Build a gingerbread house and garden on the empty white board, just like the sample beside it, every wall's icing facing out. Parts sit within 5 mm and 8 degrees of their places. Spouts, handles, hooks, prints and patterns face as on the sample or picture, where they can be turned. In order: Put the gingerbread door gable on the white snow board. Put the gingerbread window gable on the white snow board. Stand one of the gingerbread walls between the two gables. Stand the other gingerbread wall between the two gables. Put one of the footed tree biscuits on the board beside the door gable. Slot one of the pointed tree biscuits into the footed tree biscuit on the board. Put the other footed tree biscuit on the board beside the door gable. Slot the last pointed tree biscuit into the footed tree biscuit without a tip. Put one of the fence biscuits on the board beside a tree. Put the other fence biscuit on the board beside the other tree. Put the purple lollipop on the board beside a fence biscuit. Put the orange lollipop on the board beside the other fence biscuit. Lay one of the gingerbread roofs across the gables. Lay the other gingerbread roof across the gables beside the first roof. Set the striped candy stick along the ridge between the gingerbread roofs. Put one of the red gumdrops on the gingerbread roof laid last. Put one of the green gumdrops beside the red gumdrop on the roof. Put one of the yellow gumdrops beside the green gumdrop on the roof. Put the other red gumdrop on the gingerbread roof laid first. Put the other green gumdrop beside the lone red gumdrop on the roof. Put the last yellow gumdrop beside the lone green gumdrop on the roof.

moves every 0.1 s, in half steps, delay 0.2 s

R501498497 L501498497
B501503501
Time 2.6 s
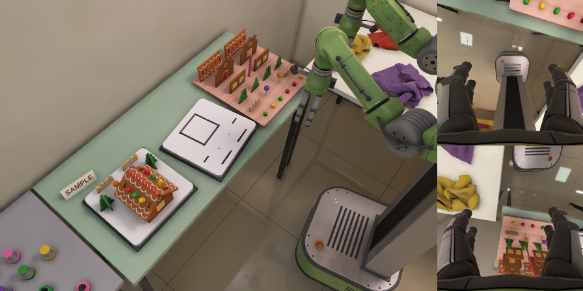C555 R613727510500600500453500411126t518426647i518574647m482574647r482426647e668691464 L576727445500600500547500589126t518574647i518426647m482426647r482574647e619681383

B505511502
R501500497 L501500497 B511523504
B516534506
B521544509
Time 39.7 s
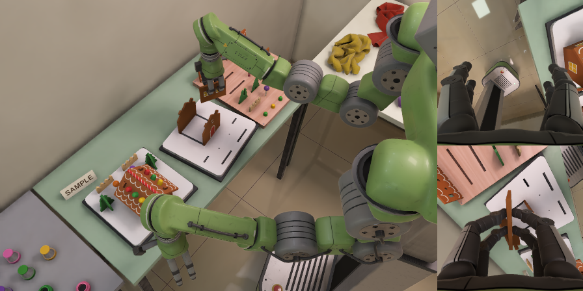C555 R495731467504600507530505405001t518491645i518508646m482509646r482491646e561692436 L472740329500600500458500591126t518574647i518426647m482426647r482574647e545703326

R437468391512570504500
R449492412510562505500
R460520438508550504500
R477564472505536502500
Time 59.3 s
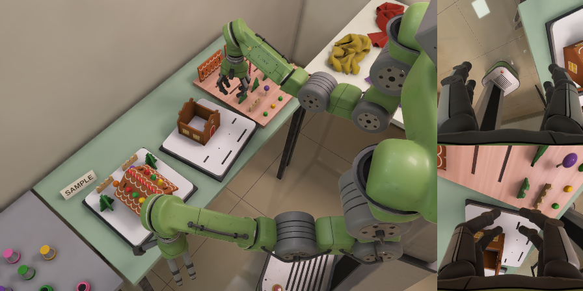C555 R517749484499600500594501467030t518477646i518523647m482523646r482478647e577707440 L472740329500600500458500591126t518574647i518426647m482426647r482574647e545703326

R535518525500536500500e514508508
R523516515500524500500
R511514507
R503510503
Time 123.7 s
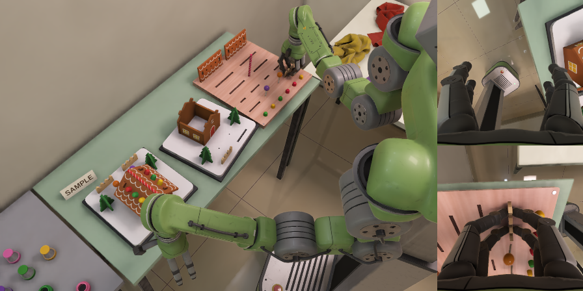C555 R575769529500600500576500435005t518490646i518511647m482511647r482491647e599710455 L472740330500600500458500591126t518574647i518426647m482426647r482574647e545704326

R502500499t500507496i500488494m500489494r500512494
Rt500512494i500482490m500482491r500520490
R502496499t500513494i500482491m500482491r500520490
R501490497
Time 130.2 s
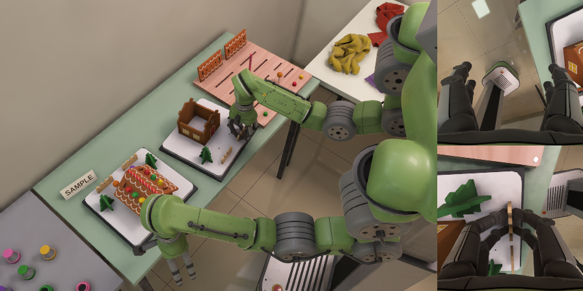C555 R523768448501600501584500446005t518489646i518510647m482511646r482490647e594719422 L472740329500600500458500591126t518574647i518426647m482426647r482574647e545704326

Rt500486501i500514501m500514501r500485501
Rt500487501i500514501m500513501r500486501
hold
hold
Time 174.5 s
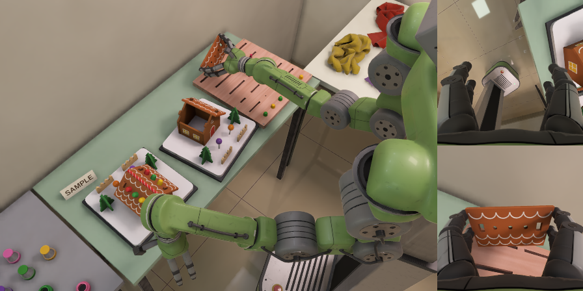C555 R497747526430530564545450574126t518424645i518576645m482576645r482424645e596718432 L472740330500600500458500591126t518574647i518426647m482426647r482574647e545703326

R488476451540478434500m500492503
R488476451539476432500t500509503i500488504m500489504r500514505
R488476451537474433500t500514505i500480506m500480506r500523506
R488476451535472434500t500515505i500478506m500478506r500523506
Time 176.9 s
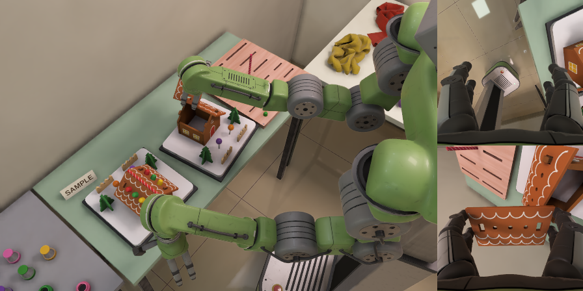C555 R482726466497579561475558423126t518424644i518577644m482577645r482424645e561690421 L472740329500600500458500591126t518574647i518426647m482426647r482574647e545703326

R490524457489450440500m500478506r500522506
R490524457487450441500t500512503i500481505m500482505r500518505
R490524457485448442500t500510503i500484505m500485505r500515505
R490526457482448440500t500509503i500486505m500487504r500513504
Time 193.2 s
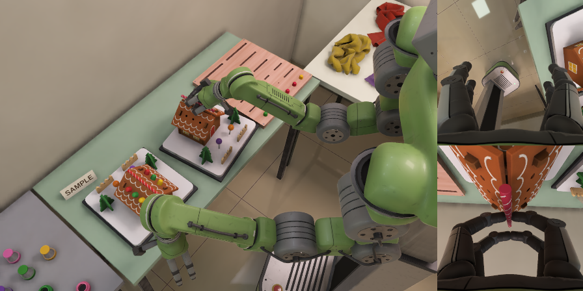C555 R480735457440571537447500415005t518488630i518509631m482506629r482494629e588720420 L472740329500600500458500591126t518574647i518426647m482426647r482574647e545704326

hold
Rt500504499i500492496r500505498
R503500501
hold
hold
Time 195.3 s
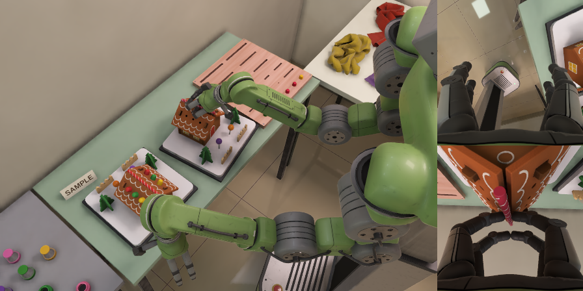C555 R480739457440570538447500415009t518485632i518510631m482508630r482493630e590721420 L472740329500600500458500591126t518574647i518426647m482426647r482574647e545704326

Rt500495499i500510500m500512501
hold
Rr500496500
hold
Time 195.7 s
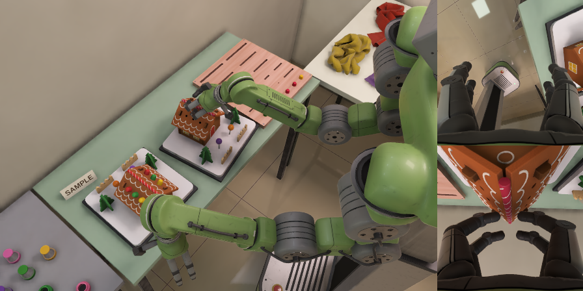C555 R480739457440570538447500415027t518478631i518520631m482519631r482481631e590721420 L472740329500600500458500591126t518574647i518426647m482426647r482574647e545704326

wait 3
R503492501
R503484503499500498500
R510474516500494496500
R517472534499486492500
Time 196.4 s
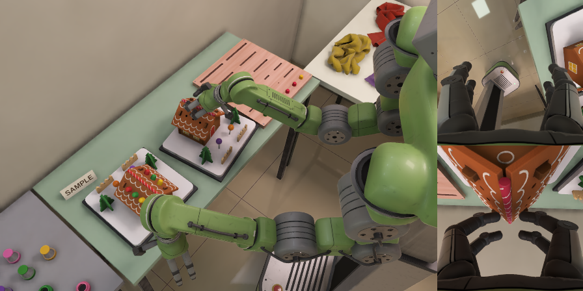C555 R480739457440570538447500415028t518478631i518522631m482522631r482479631e590721420 L472740329500600500458500591126t518574647i518426647m482426647r482574647e545704326

R528474560499474485500
R542482578501464478500
R561494584500456477500
R578512580499452475500
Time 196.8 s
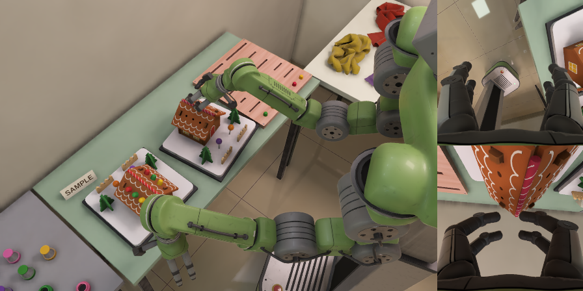C555 R482734462440573534452502412028t518478631i518522631m482522631r482479631e588718423 L472740329500600500458500591126t518574647i518426647m482426647r482574647e545704326

R597528567498448477500
R607536552498448482500
R615542541496448484500
R616542536495448487500
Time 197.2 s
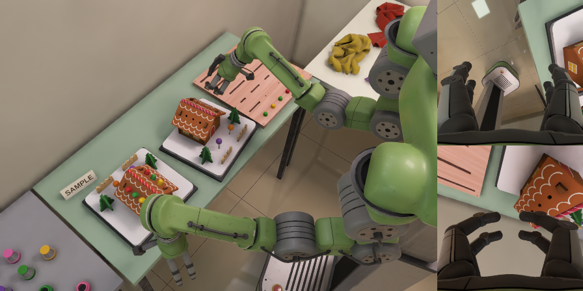C555 R498736479446583513488507401028t518478631i518522631m482522631r482479631e590715431 L472740330500600500458500591126t518574647i518426647m482426647r482574647e545704326

R618546536494450489500
R616548536493458494500
R618548536494468496500
R617546534497476497500
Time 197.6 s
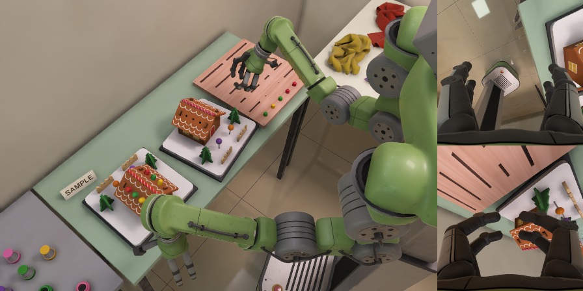C555 R522745487453588492524504403028t518478631i518522631m482522631r482479631e597715435 L472740329500600500458500591126t518574647i518426647m482426647r482574647e545704326

R619546533499484498500
R616546532499490498500
R604544528499492498500
R586542524499494498500
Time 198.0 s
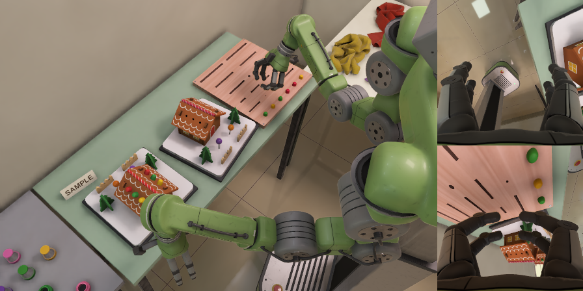C555 R546754494456588481542501409028t518478631i518522631m482522631r482479631e603716437 L472740330500600500458500591126t518574647i518426647m482426647r482574647e545704326

R559536517499496498500
R538530510
R518520504
R506512500
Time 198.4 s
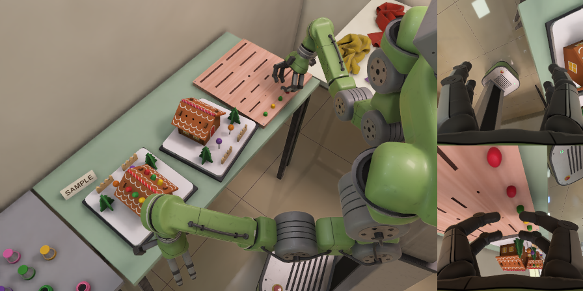C555 R564763499457588478546500411028t518478631i518522631m482522631r482479631e607719438 L472740330500600500458500591126t518574647i518426647m482426647r482574647e545704326

hold
hold
hold
hold
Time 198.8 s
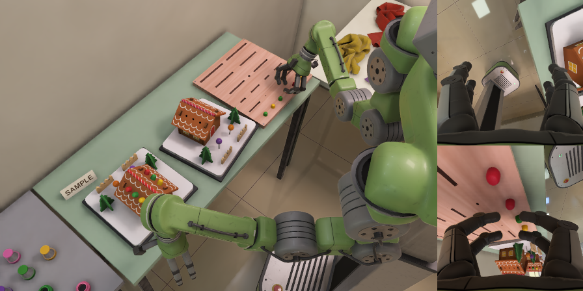C555 R566766500458588478547500411028t518478631i518522631m482522631r482479631e607720438 L472740330500600500458500591126t518574647i518426647m482426647r482574647e545704326

hold
R501500497
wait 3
R501514497t500507500i500494500m500495500r500505500
R501528497
R501530497m500495500r500505500
R501520497t500503500i500494500m500495500r500505500
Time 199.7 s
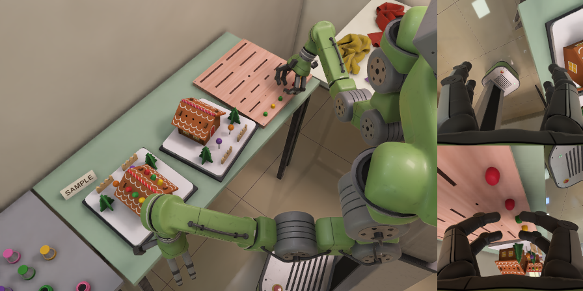C555 R566767499458588478546500411026t518479631i518521631m482521631r482479631e607720438 L472740330500600500458500591126t518574647i518426647m482426647r482574647e545704326

R501510497i500495500m500495500r500505500
Rt500497499i500499499m500499499r500501499
Rt500499498i500497498m500497498r500502498
Rt500500498r500502498
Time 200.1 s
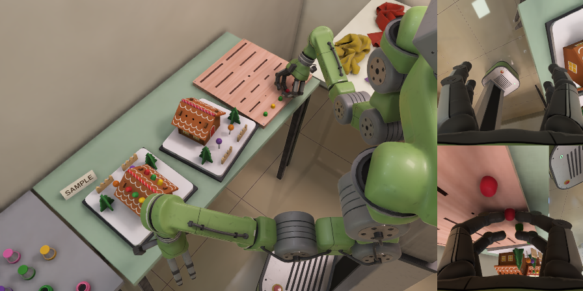C555 R566772499458588478547500411014t518485631i518515631m482515631r482485631e607722437 L472740330500600500458500591126t518574647i518426647m482426647r482574647e545704326

Rt500503499i500497499m500497499r500503499
Rt500502500m500499500r500502500
Rm500499500
Rt500502500i500497500
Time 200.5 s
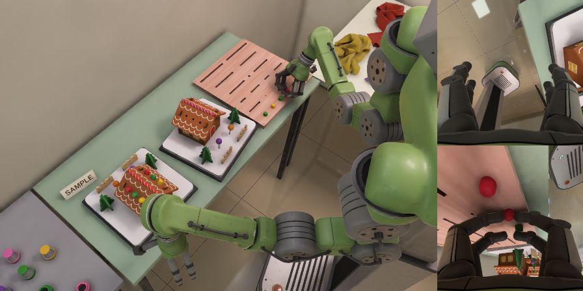C555 R566772499458588478546500411013t518484629i518513630m482512629r482488629e607723437 L472740330500600500458500591126t518574647i518426647m482426647r482574647e545704326

Rm500499500r500501500
R500498500
R500494500
R502486499
R502480499
R502476499
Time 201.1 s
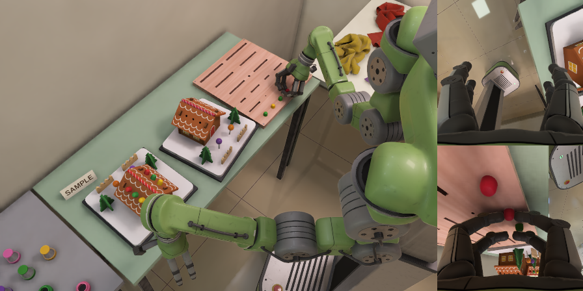C555 R566772499458588478546500411013t518485630i518513631m482511629r482489629e607722438 L472740330500600500458500591126t518574647i518426647m482426647r482574647e545704326

R499472496
R488468496501502497500
R472466493501504497500
R445462490505508496500
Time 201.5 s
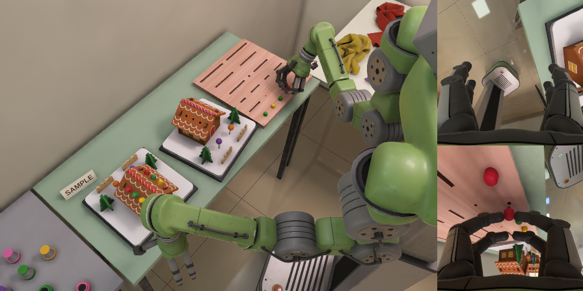C555 R566767499458588478546500411013t518485630i518513631m482511629r482490629e607720438 L472740330500600500458500591126t518574647i518426647m482426647r482574647e545704326

R422458484507512495500
R399456480510518492500
R385452478510520492500
R380450476512522491500
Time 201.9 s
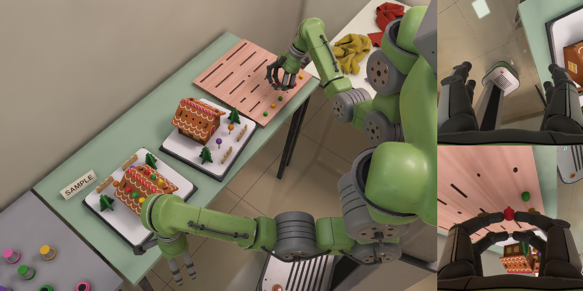C555 R553759497461591485540502408013t518485630i518513631m482511629r482490629e605718436 L472740330500600500458500591126t518574647i518426647m482426647r482574647e545704326

R383450471514526493500
R390448457518532491500
R400444443521536492500
R409442427526544495500
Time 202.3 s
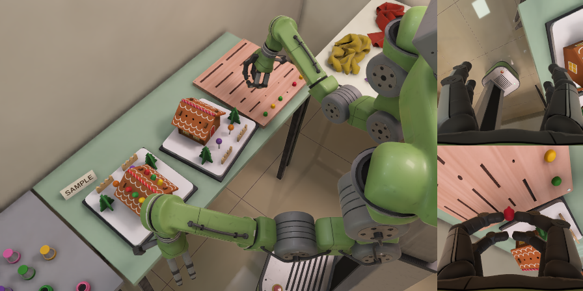C555 R528750492466594500524508403013t518485630i518513631m482511629r482490629e597716436 L472740330500600500458500591126t518574647i518426647m482426647r482574647e545704326

R415442414530550495500e460490459
R419442406533552498500e450486457
R420444406537552501500e437482457
R420458406538552505500
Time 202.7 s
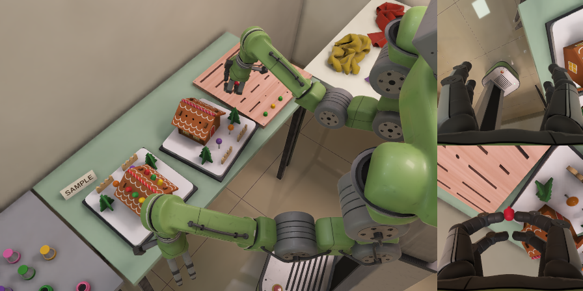C555 R512740480473594523498524403013t518485630i518513631m482511629r482490629e589713429 L472740329500600500458500591126t518574647i518426647m482426647r482574647e545704326

R422478403538552510500
R424502402540548515500
R427524405543544518500i500496498
R436540419539538518500
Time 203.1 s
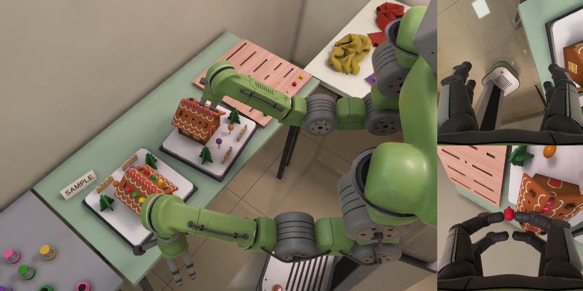C555 R494731459487580558459549423013t518485630i518513631m482511629r482490629e575709420 L472740329500600500458500591126t518574647i518426647m482426647r482574647e545704326

R448546434534530517500
R468542459524520514500
R484532478514512510500
R497520497i500496498m500499500r500501500
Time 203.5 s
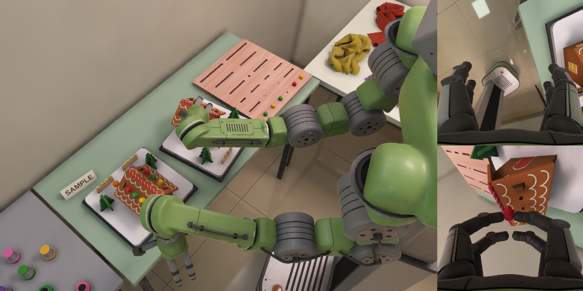C555 R481738444497560580437561451013t518485630i518513631m482511629r482490629e561706408 L472740329500600500458500591126t518574647i518426647m482426647r482574647e545704326

R503510503r500500501
R506504504
hold
Rm500501500r500500499
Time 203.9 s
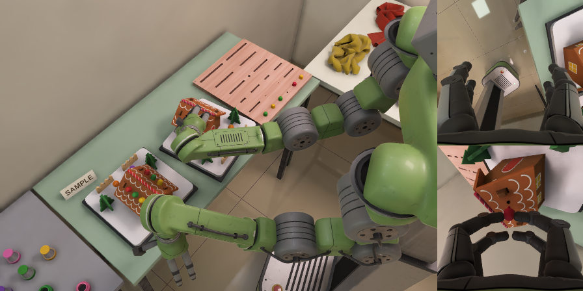C555 R480742442498557582434561456013t518485630i518513630m482510629r482490629e557706405 L472740329500600500458500591126t518574647i518426647m482426647r482574647e545704326

hold
hold
hold
R506498504
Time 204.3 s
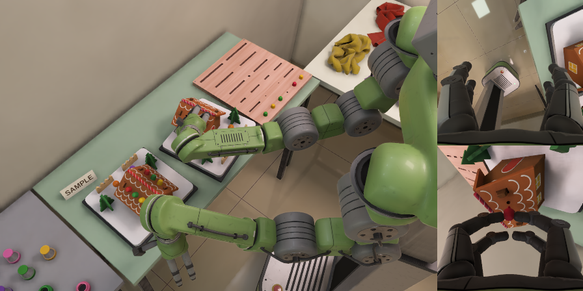C555 R480742442498557582434561456013t518485630i518513630m482511629r482490629e557706405 L472740329500600500458500591126t518574647i518426647m482426647r482574647e545704326

hold
R506500504
R503500503
hold
hold
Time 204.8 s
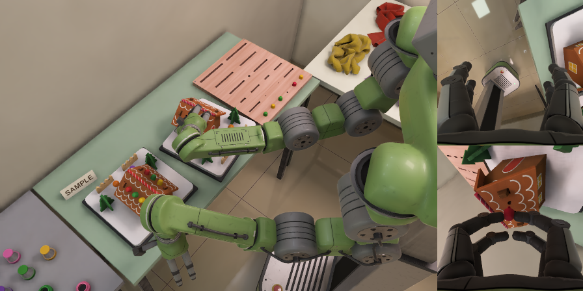C555 R480742443498558582434561456013t518485630i518513630m482511629r482490629e558707406 L472740329500600500458500591126t518574647i518426647m482426647r482574647e545704326

R501498502503502501500
R498498505
R500504506
R503508509
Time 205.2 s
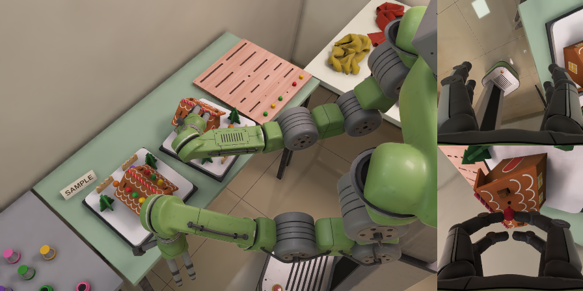C555 R480742443498557582433561457013t518485630i518513630m482511629r482490629e557706406 L472740329500600500458500591126t518574647i518426647m482426647r482574647e545704326

R506508511
R505504509500500500500
hold
hold
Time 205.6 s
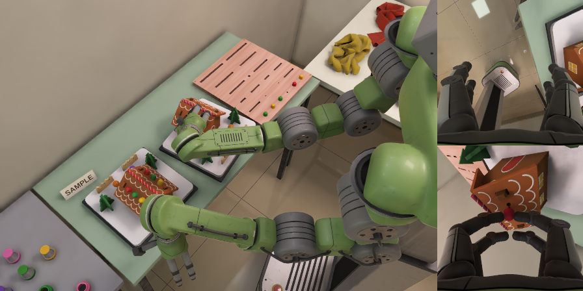C555 R480743445499557582433561457013t518485630i518513630m482511629r482490629e557707406 L472740329500600500458500591126t518574647i518426647m482426647r482574647e545704326

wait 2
R503500501
R503502503
R505504507
R505506509
R505508509
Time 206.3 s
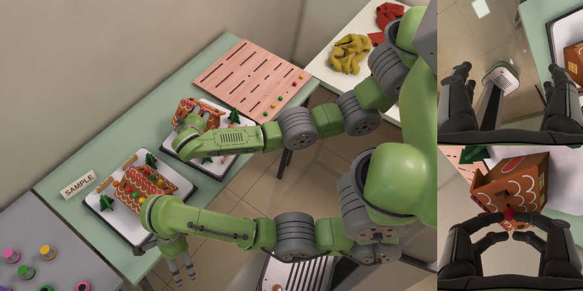C555 R480744445499556583433561457013t518485630i518513630m482511629r482490629e557707406 L472740329500600500458500591126t518574647i518426647m482426647r482574647e545704326

R507510508
R507508506
hold
hold
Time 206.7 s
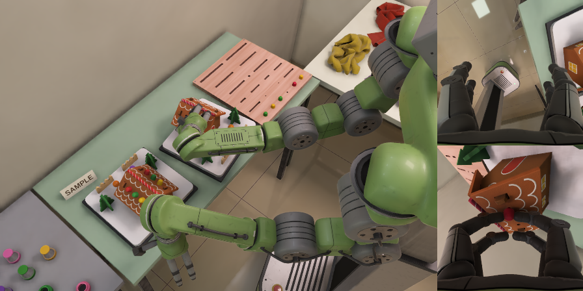C555 R481746447499556583433561457013t518485630i518513630m482511629r482490629e558708407 L472740329500600500458500591126t518574647i518426647m482426647r482574647e545704326

Rt500501500i500497499
Ri500499500
Rt500499500i500501500
Rt500499500m500502500r500498500
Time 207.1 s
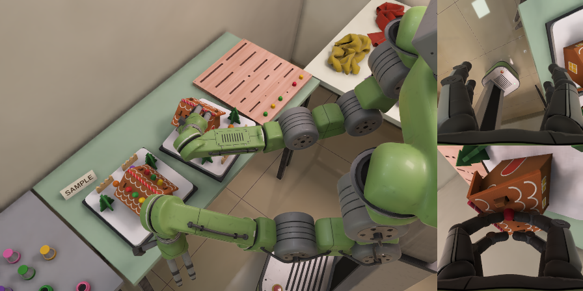C555 R481746447499556583433561457013t518484630i518513630m482511629r482490629e558708407 L472740329500600500458500591126t518574647i518426647m482426647r482574647e545704326

Rt500498500i500502500m500503500r500497500
Rt500497500i500503500m500504500r500496500
Rt500494500i500506500m500507501r500493501
Ri500507500m500507501r500492501
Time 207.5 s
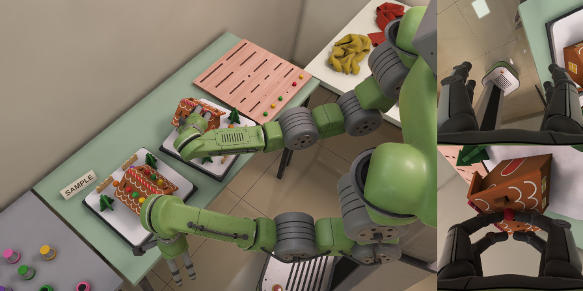C555 R481746447499556583433561457015t518483631i518514631m482512629r482489629e558708407 L472740329500600500458500591126t518574647i518426647m482426647r482574647e545704326

Ri500505500m500506501r500493501
Rt500499500m500504501
Rt500501500r500498501
Rr500499501
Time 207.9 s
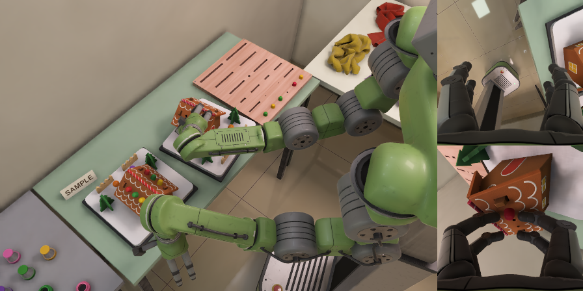C555 R481746447499556583433561457027t518478631i518520631m482519630r482481630e558708407 L472740329500600500458500591126t518574647i518426647m482426647r482574647e545704326

R503498501i500501500
R501492497
R501484491498502501500
R506470483496506506500
R520454478493512511500
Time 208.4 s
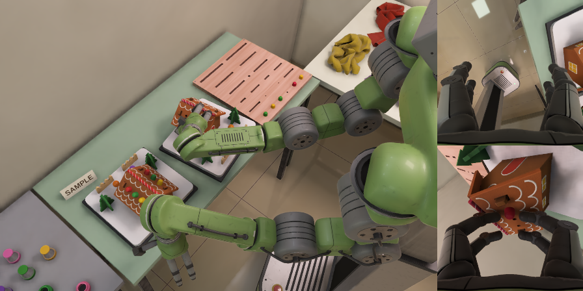C555 R481745447499556583433561457027t518478631i518522631m482521631r482479631e558708407 L472740329500600500458500591126t518574647i518426647m482426647r482574647e545704326

R542440474488522519500
R562434477483534528500
R581448494480544533500
R595472514479552535500
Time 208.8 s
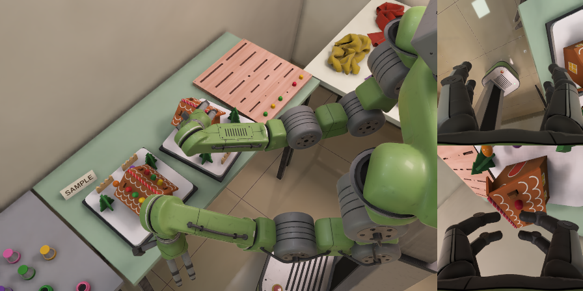C555 R486736441502562579423551461027t518478631i518522631m482521631r482479631e560706406 L472740329500600500458500591126t518574647i518426647m482426647r482574647e545704326

R602506539479556535500
R604532557480558533500
R606550568483560528500
R605556572486560524500
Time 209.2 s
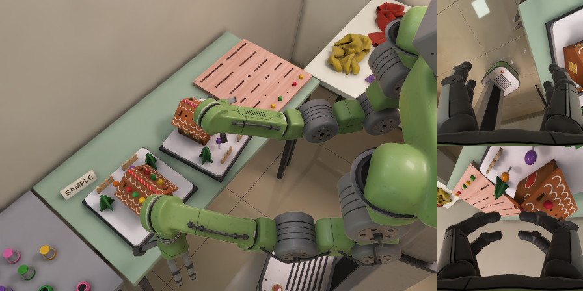C555 R504733445510574567404525486027t518478631i518522631m482521631r482479631e571704410 L472740329500600501458500591126t518574647i518426647m482426647r482574647e545704326

R604562573487560524500
R602564573489558521500
R599564572491554516500
R596566571494550513500
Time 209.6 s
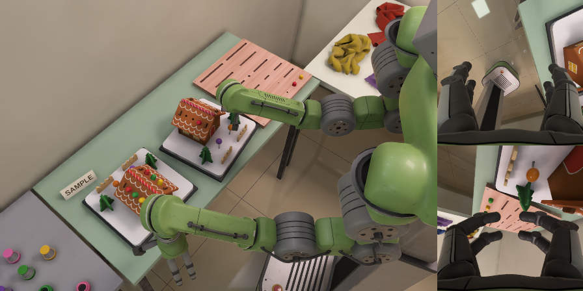C555 R525745459520583552403507525027t518478631i518522631m482521631r482479631e587707418 L472740329500600501458500591126t518574647i518426647m482426647r482574647e545704326

R586564564495544510500
R571560555496536508500
R552550538498526505500
R534540524501516502500
